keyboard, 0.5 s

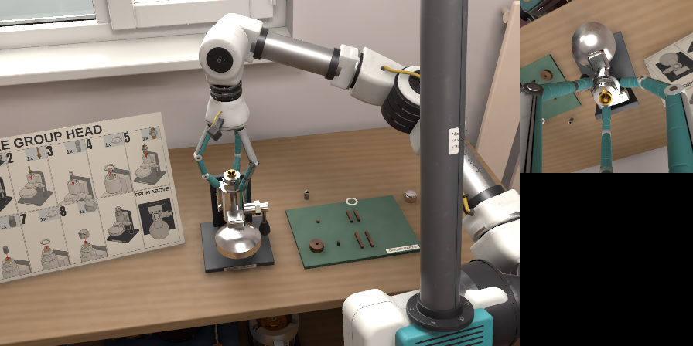R -72 740 936, 0 100 0, -72 0 69, 47, tips 0 -30 199, 26 15 199, -26 15 199. Base. Camera 928, -1 61 79, 100 2 0

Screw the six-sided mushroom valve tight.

> s1 q2 x12 thumb 0 7 0 index -6 -3 0 middle 5 -3 0
